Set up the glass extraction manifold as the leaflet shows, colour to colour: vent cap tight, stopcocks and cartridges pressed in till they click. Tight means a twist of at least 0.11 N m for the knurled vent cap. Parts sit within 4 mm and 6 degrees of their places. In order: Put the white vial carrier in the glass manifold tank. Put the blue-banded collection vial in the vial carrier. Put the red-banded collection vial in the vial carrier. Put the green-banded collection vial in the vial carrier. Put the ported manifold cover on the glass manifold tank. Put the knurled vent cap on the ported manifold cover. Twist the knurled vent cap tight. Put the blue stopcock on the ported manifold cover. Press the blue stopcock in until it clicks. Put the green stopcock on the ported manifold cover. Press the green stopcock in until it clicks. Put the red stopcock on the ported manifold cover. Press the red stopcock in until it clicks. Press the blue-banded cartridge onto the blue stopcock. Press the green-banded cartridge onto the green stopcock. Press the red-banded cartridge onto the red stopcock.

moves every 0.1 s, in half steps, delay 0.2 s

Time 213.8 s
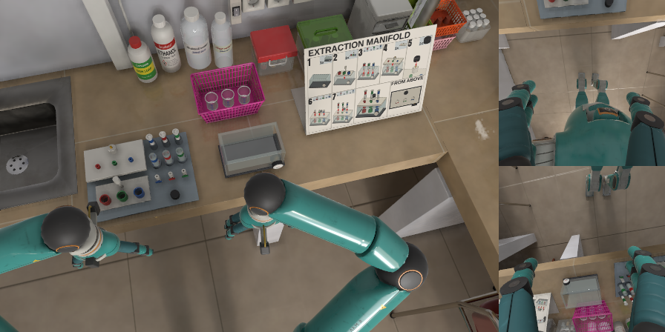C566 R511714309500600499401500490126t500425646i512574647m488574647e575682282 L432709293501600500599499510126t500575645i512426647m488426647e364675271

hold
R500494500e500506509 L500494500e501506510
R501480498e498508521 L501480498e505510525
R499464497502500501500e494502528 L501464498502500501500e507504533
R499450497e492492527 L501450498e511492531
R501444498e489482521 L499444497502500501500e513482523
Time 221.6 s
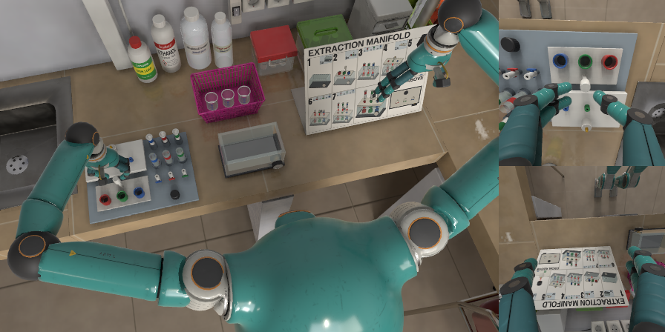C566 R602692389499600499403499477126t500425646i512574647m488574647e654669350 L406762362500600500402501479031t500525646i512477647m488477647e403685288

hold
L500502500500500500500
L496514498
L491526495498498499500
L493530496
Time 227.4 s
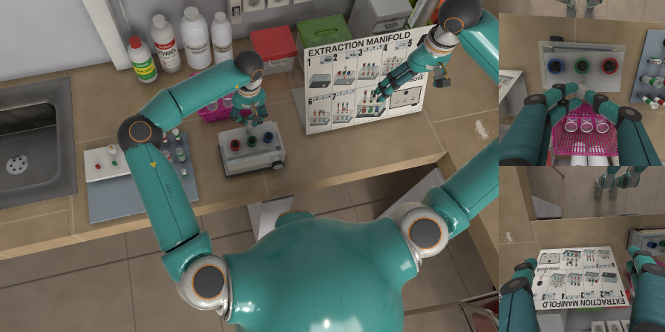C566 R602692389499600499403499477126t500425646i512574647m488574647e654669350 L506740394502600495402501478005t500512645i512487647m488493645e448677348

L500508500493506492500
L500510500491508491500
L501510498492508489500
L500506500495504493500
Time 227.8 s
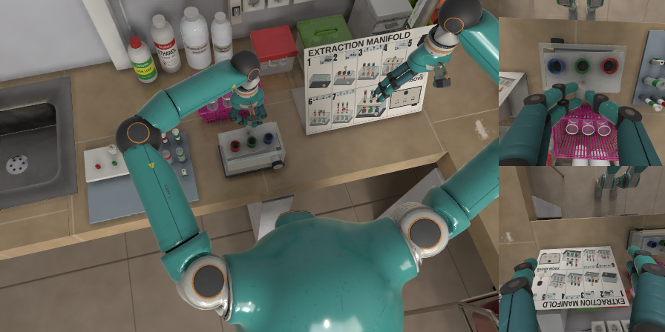C566 R602692389499600499403499477126t500425646i512574647m488574647e654669350 L506741394505600493402504480005t500512645i512487647m488493645e447679348

hold
hold
L500512500498502499500i500517492
L500528500
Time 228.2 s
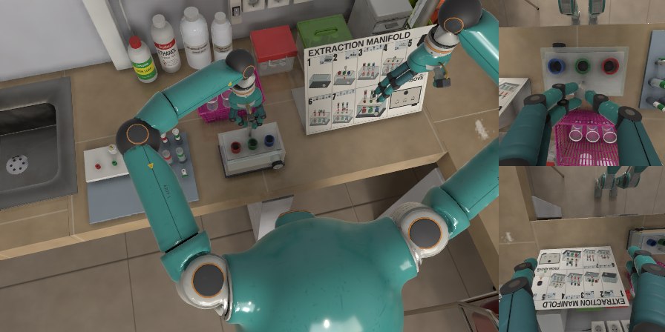C566 R602692389499600499403499477126t500425646i512574647m488574647e654669350 L506743394510599489402508483005t500512645i512487647m488493645e446681349

L500550500e500516504
L500562500498500499500
L500568500
L500566500500500500500
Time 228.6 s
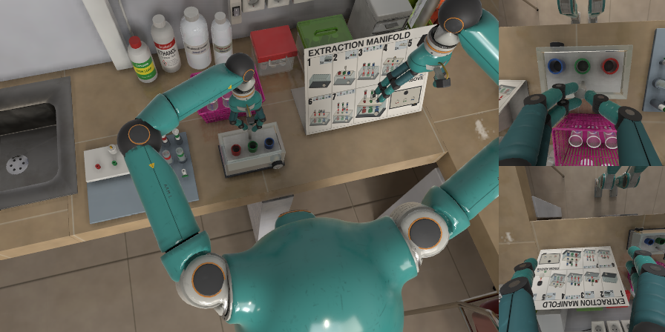C566 R602693389499600499403499477126t500425646i512574647m488574647e654669350 L506749394510599488402508484005t500512645i512487647m488493645e446684349

L500552500
L500532500
L500514500
hold
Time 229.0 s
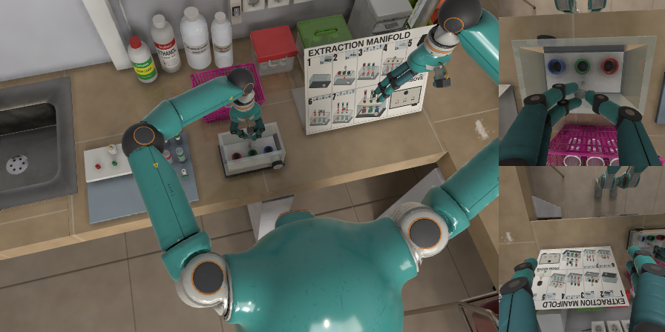C566 R602693389499600499403499477126t500425646i512574647m488574647e654669350 L506762394511599487402508484005t500512645i512487647m488493645e446690351

L500504500i500516493m500500501
hold
Lt500492497i500512495
Lt500497499i500504499m500500499
Lt500501500i500499500m500499500
Lt500502500i500498500m500498500
Lt500503500i500497500m500496500
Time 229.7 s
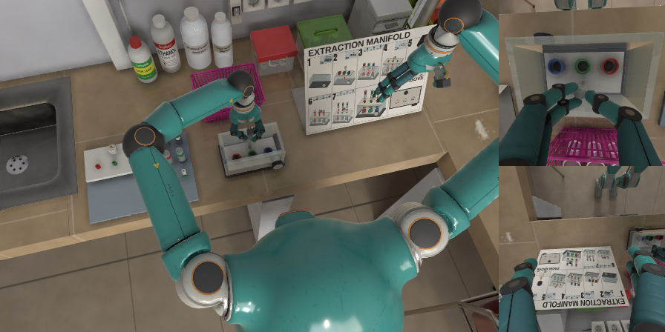C566 R602693388499600499403499477126t500425646i512574647m488574647e654669350 L506764394511599487402509484006t500513645i512487647m488493646e446691351

Lt500504500i500496500m500495500
Lt500508500i500494499m500488501
Lt500505500m500488501
Li500498499m500492501
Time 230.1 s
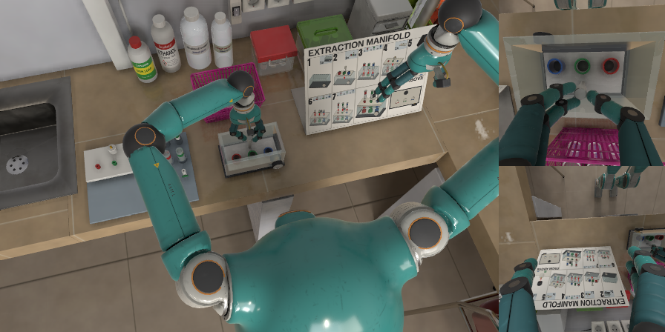C566 R602693389499600499403499477126t500425646i512574647m488574647e654669350 L506764394511599487402508484012t500516645i512483648m488490645e446692351

hold
L500496500
L500476500t500501500
L496452500500502500500
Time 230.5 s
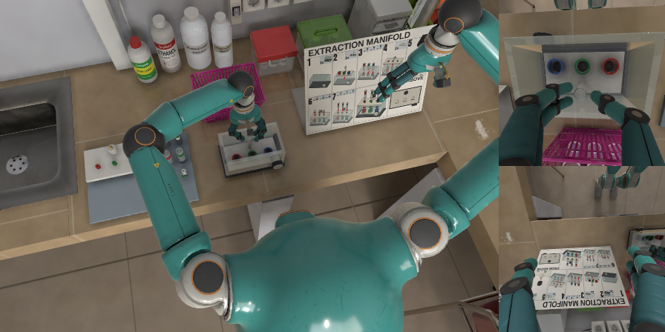C566 R602692389499600499403499477126t500425646i512574647m488574647e654669350 L506764394511599487402508484024t500521645i512479646m488479646e446692351

L480444496502512501500
L456450492502526501500
L425466487502542501500
L405480483504556500500
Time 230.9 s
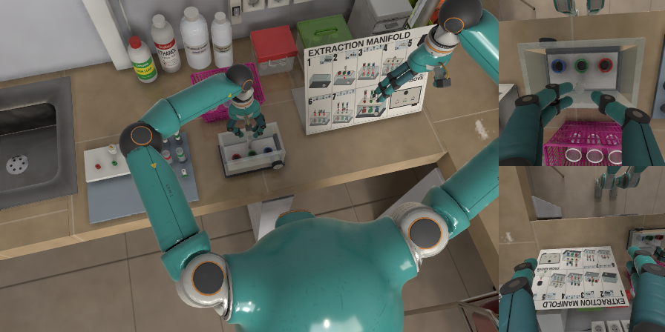C566 R602692389499600499403499477126t500425646i512574647m488574647e654669350 L504756394510599488401508487025t500522645i512479646m488479646e445687349

L395492480504562500500
L392498481504562500500
L392500481505562498500
L391500480505564498500
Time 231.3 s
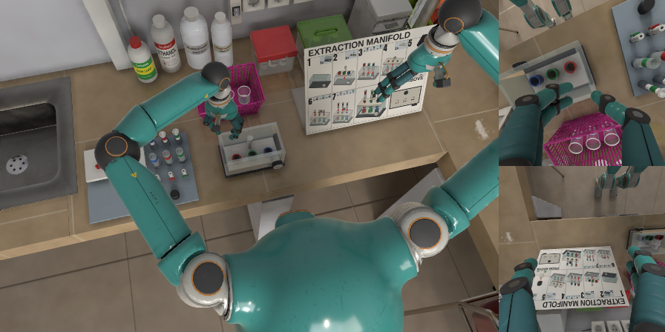C566 R602693389499600499403499477126t500425646i512574647m488574647e654669350 L485751390505599488403508525025t500522645i512479646m488479646e433685341

L391502480505564498500
L392502481504564497500
L394506482504564497500e457500441
L394512482503562495500e462500441
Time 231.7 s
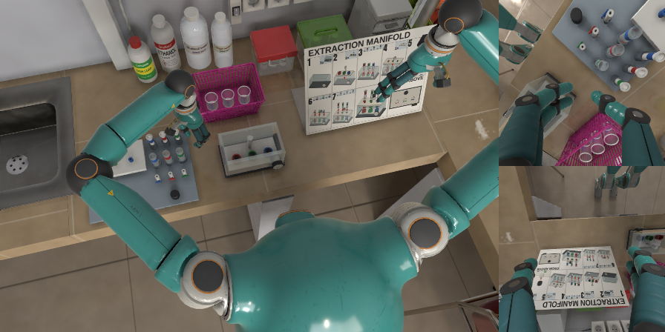C566 R602692389499600499403499477126t500425646i512574647m488574647e654669350 L462751386502600492425507566025t500522645i512479646m488479646e419687329

L401526481503558495500
L413538485502550496500
L444544490501534498500
L475544496501518498500
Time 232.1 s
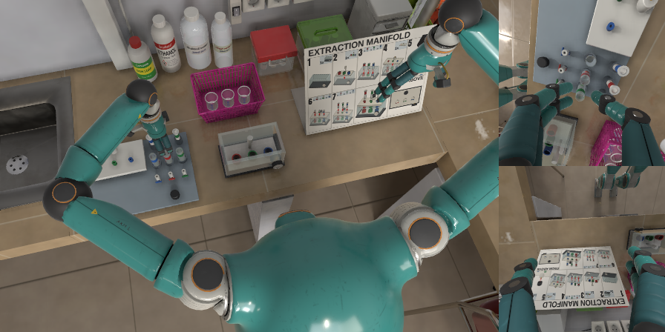C566 R602693389499600499403499477126t500425646i512574647m488574647e654669350 L439754382502600494462506592025t500522645i512479646m488479646e411688316

L494528499
hold
L500500500
hold
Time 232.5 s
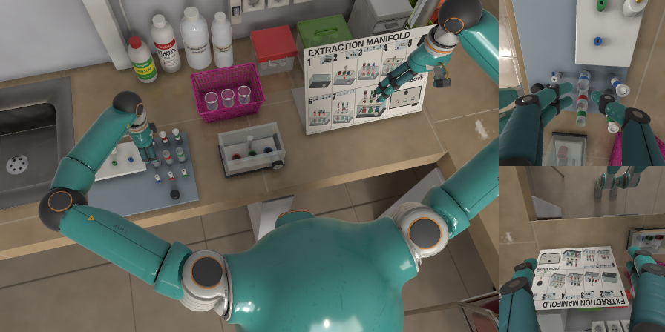C566 R602693389499600499403499477126t500425646i512574647m488574647e654669350 L431762381502600494478506597025t500522645i512479646m488479646e409691313

L500504500
L497516501504500502500
L496528503
L496534503502500501500
L497532501
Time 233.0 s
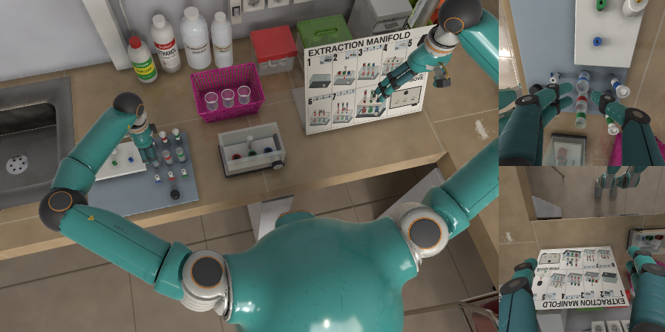C566 R602692389499600499403499477126t500425646i512574647m488574647e654669350 L431764381502600495478505597025t500522645i512479646m488479646e409692313

L500520500
hold
hold
Lt500497500i500504500m500504500
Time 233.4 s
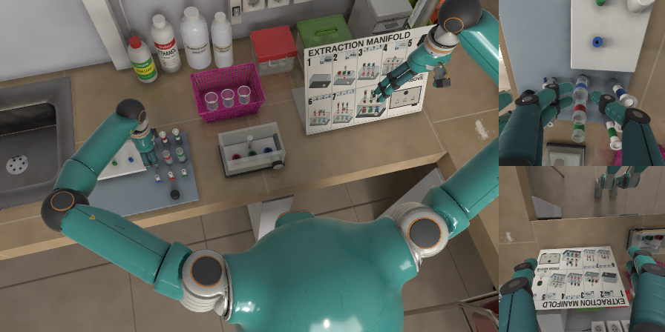C566 R602693389499600499403499477126t500425646i512574647m488574647e654669350 L431770381501600496478504597025t500522645i512479646m488479646e408694314

Lt500496500
Lt500496500i500504500m500505500
Lt500496500i500505500m500505500
Lt500496500m500505500
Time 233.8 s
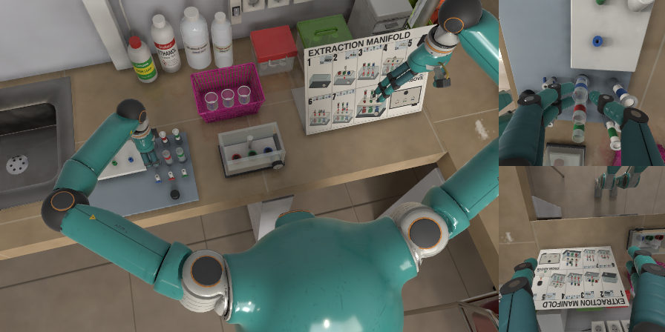C566 R602692389499600499403499477126t500425646i512574647m488574647e654669350 L431770381501600496478504597019t500519645i512482646m488482646e408694314

Lt500496500i500505500m500505500
Lt500499500i500501500m500501500
Lt500496498i500503498m500503498
Lt500493497i500505498m500505498
Lt500492496i500506497m500506497
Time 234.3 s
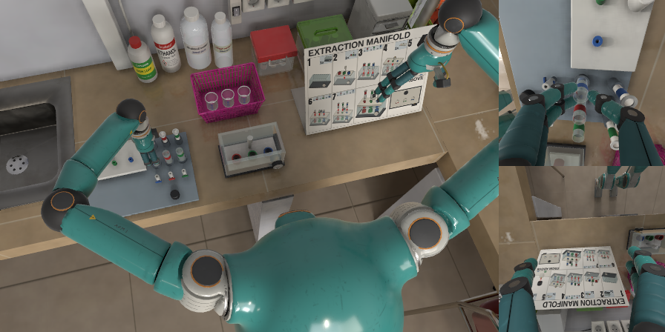C566 R602692389499600499403499477126t500425646i512574647m488574647e654669350 L431770381501600496478504597014t500517646i512485647m488486647e408694314

Lt500492497i500506498m500506498
hold
hold
L500476500
L500450500
